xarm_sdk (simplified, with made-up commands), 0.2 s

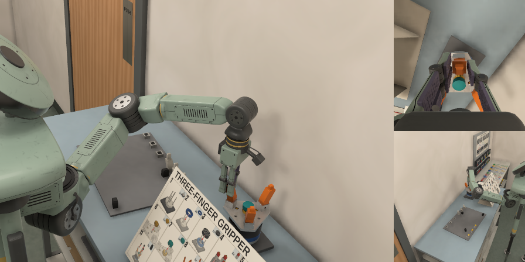R 706 -113 178, 0 0 -100, 91 42 0, 27. Base. Camera -15 -936 1014, 49 70 -52, 84 -53 9
arm.set_servo_cartesian([706.3, -113.2, 177.8, -179.9, -0.1, 115.0])
arm.set_gripper_position(192)
base.move(0.0, 0.0, 0.0)

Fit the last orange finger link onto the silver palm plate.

arm.set_servo_cartesian([706.2, -113.3, 178.0, -179.9, -0.2, 114.9])
arm.set_gripper_position(256)
